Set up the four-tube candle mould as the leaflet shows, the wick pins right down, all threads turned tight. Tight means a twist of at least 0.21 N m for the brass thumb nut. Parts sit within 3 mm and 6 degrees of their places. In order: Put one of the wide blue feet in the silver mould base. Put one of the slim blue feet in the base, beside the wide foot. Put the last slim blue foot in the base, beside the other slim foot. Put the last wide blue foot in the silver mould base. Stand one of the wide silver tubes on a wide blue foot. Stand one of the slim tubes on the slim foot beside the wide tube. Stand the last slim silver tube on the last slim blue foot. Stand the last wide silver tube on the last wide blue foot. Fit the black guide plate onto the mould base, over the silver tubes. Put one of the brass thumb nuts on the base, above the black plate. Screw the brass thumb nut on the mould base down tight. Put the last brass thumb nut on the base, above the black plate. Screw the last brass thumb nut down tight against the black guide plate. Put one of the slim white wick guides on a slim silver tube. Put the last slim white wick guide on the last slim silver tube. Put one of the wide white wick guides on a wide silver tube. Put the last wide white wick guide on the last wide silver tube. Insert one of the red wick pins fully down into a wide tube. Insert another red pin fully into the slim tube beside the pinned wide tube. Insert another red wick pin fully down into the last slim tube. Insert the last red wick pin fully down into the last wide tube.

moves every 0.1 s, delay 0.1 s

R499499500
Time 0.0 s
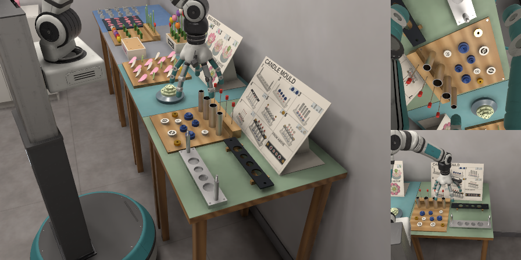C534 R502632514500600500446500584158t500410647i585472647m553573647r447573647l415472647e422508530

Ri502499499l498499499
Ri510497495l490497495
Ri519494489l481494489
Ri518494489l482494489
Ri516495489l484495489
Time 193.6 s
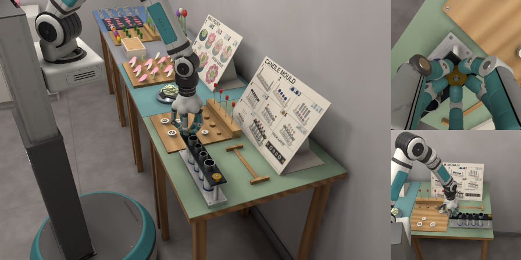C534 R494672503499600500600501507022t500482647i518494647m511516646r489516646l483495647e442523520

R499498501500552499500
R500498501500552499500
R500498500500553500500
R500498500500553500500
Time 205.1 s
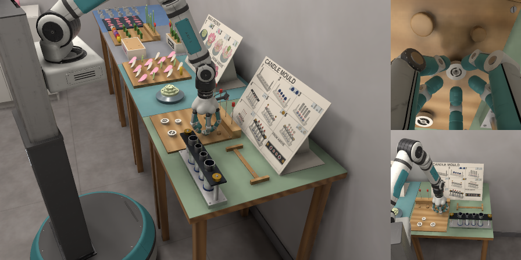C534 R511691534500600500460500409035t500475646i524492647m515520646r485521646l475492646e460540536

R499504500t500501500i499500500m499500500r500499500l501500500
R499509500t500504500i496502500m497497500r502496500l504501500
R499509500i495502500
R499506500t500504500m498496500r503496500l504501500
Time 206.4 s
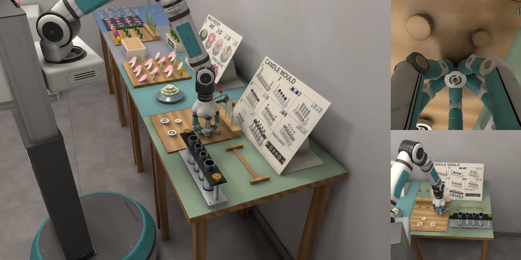C534 R511694534500600500460500409022t500481645i517495646m512515646r488515646l481493646e461542536

R498467484500481500500
R498464472500471500500i489503495m493492495r507491494l510504495
R498465463500464500500t500507497l510505495
R498468457500461500500
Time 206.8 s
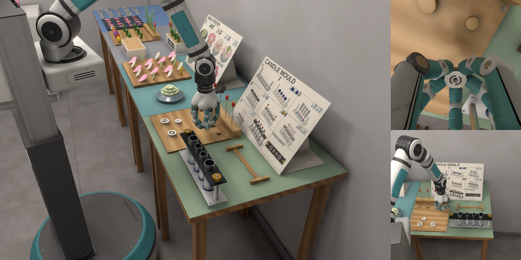C534 R510681527500600501486501401022t500481645i517495646m512515646r489515646l481493646e454533532

R497472455499460501500i489503494
R497476453499460501500
R498480452500460500500
R498482450500460500500
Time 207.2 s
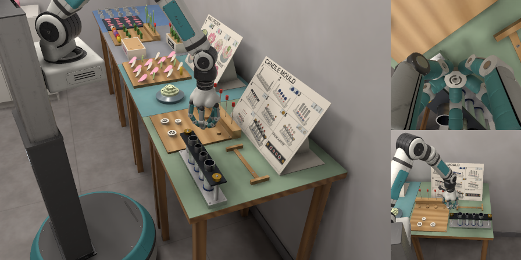C534 R509669508500600500543500410022t500481646i517495646m512515646r489515646l481494646e447527523

R497485449499460500500
R497488448499460500500
R497492449500462500500
R497497453500470500500
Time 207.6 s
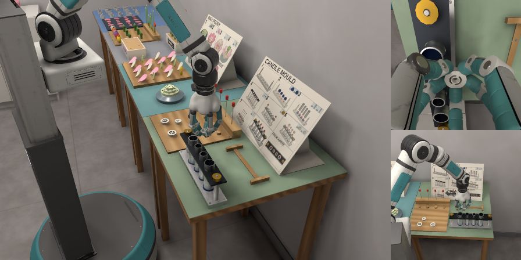C534 R508662486500600500586500450022t500481646i517495646m512515646r489515646l481494646e444526513

R497502460499480500500
R498507473499490500500
R499509486
R499506495
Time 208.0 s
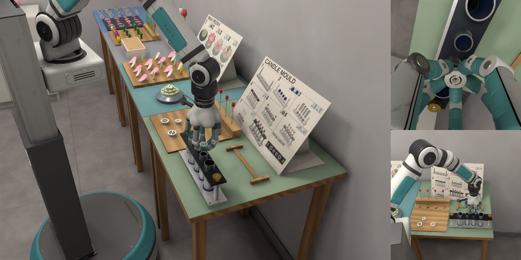C534 R508663468500600500598501480022t500481646i517495646m512515646r489515646l481494646e444530505

hold
hold
hold
hold
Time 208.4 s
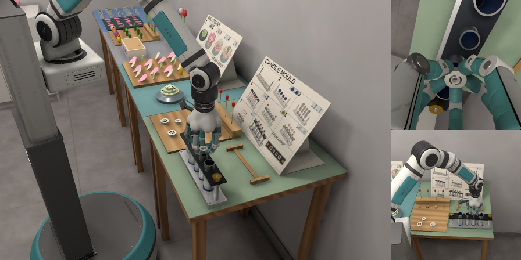C534 R507665467499600500598501480022t500481646i517495646m512515646r489515646l481494646e444532504

R499503501
R499506501500501500500
R499506501
R499505501
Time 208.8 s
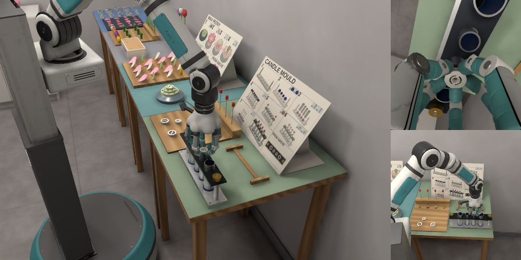C534 R508667467499600500598501479022t500481646i517495646m512515646r489515646l481494646e445532503

R499504501
R499503500
R498502500
hold
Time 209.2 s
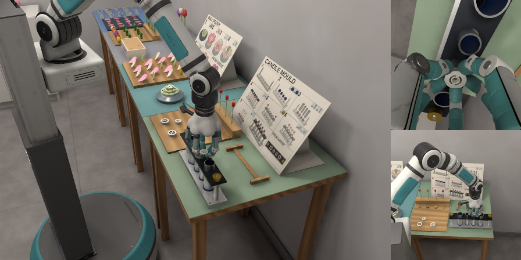C534 R508669467499600500598501479022t500481646i517495646m512515646r489515646l481494646e446534503

hold
Ri489502494m492493495l510505494
Rt500505498i492501496m494494497r505493496l508504496
Rt500502499i497500499m498498499r502497499l503501499
Rt500499500i501500500m501500500r500501500l499500500
R499500501
Rt500499500i501500500m501501500r499501500l499500500
Rt500499500l499500500
Rt500497500i503499500m502503500r498502500l497499500
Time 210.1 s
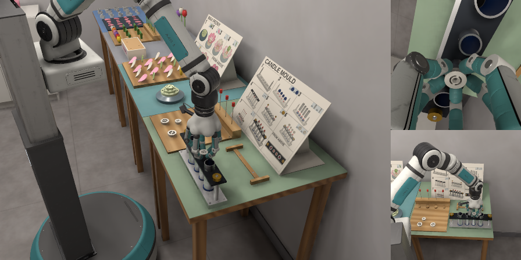C534 R508669467499600500598501479026t500480646i519494646m513517646r488517646l480493646e446534503

Rt500497500r498503500l496499500
Rr499502500l497499500
Rt500498500i503499500r499502500
R499497500i503499500m500501500
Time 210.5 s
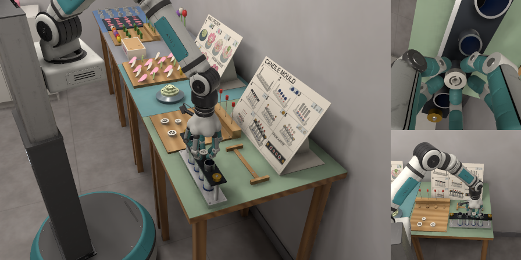C534 R508669467499600500598501479031t500477646i521494646m515519646r486519646l476492646e446534503

R499490500t500498500
R498482502m500501500
R496479509i501499500
R494481519
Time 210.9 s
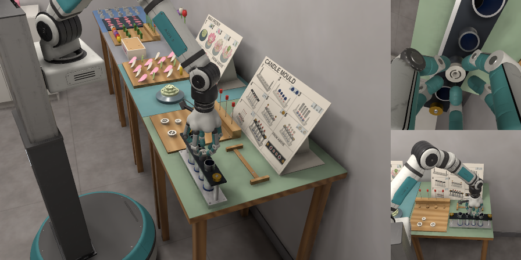C534 R507665468499600500598501479034t500475646i524493646m514520646r485520646l476492646e444532504

R490486532
R487492543
R485499550
R484504552500501500500
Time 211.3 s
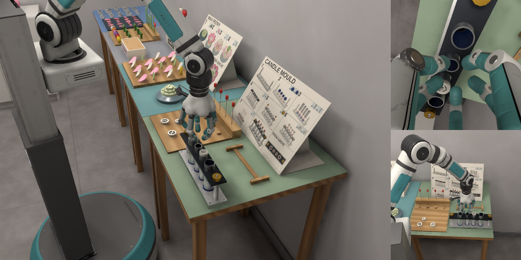C534 R503660483500600500598500479034t500475646i524492646m515520646r485520646l476492646e440524511

R483508552
R484510552
R484512551
R484513551
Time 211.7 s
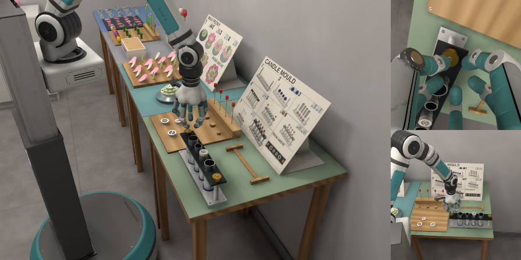C534 R497664506500600499598500478034t500475646i524492646m515520646r485520646l476492646e439519521

R484515550501501500500
R484516549
R484518549
R485520548
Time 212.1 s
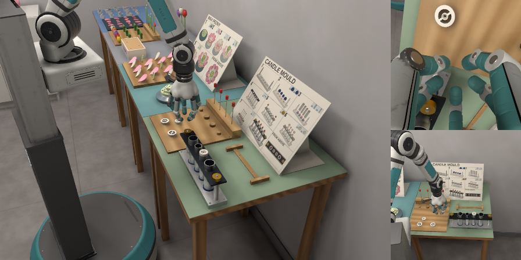C534 R490671528499600499597500477034t500475646i524492646m515520646r485520646l476492646e440519531

R486523547
R486525545
R488527539
R490527531
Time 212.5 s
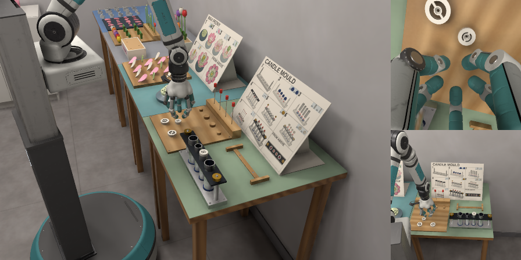C534 R485681548499600499597500477034t500475646i524492646m515520646r485520646l476492646e446524543

R493523519501501499500
R496517509
R498509502
R499503500
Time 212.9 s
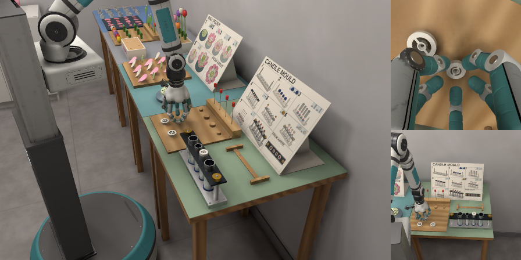C534 R482691556500600500597500476034t500475646i524492646m515520646r485520646l476492646e452531550

R500500499500500500500
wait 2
R499499500
hold
R499502499t500502500i497501500m499498500r502498500l502501500
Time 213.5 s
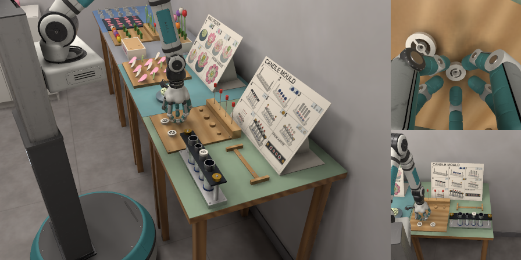C534 R482691556500600500597500476034t500475646i524492646m515520646r485520646l476492646e452532550

R500507499t500504500i496501500m498497500r502497500l504502500
R500509499r502497500
R500508499t500504500i496501500m497497500r502496500l504501500
R500504499t500504500i496501500m497497500r503496500l504501500
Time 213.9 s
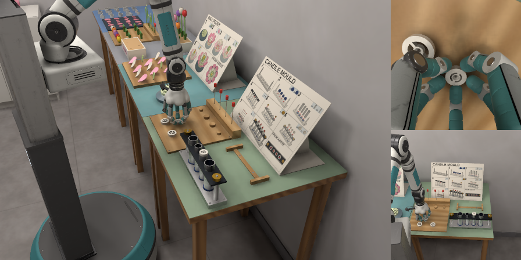C534 R482694555500600500597500476028t500478646i521493646m513518646r487518646l479493646e454534550

Ri496501500m497497500l504501500
Ri501500500m501500500r501500500l499500500
Rt500502499i495502498m497496498r503496498l504502498
Rt500505497i491503495m494492495r506492495l509503495
Rt500507496i487504493m492489493r507489493l513504493
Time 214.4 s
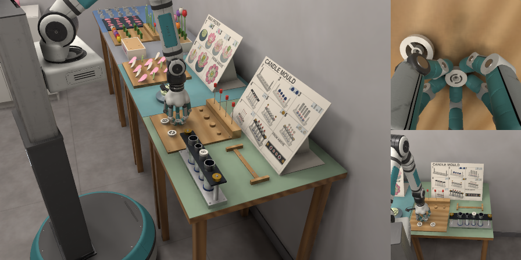C534 R483695555500600500597500476024t500480647i520494647m512517647r488516647l480494647e455535550

R499496499t500507496m493491494
R500488498r507491494
R502479492i489503494
R504472483
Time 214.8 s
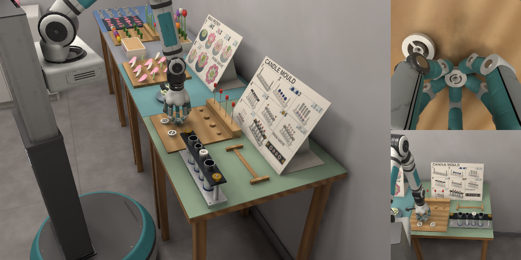C534 R483693555500600500597500476021t500481646i518494646m511515646r489514646l482494646e454533550

R506469472500499500500l511503494
R510468463500498500500
R511470458500497500500
R512473455500497500500
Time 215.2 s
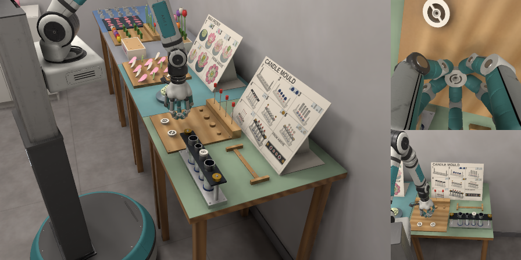C534 R486680544500600500598500478021t500481646i519494646m511515646r489514646l482494646e446524541

R513475454500497500500
R513477453t500508496i489500495m493494496r507493495l511500495
R512479452499498500500
R513481452499497500500r508493495l512498495
